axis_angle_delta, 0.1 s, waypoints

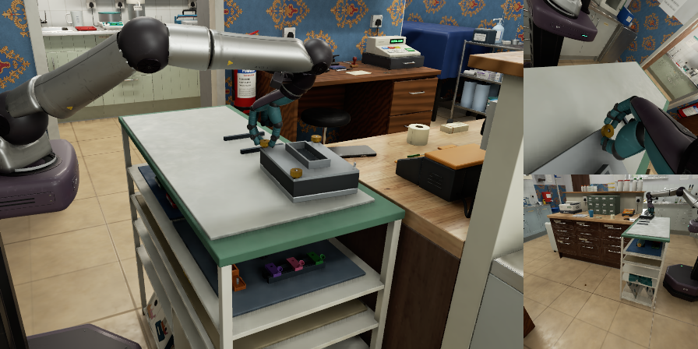R 594 -72 943, 0 0 -100, -57 82 0, 21, tips 15 28 124, 24 65 125, 7 65 125, -10 40 66, -21 39 59. Base. Camera 236 -1030 1294, 32 86 -40, 94 -34 2

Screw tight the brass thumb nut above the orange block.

position: 0.0 0.0 0.1; rotation: 0.00 0.01 -1.00 10.1; gripper: 0.4; thumb: 0.2 1.6 -0.5; index: -0.2 -0.6 -0.3; middle: -0.1 -0.7 -0.3; ring: 0.0 0.0 0.0; little: 0.0 0.0 -0.1
base: 0.0 0.0 0.0
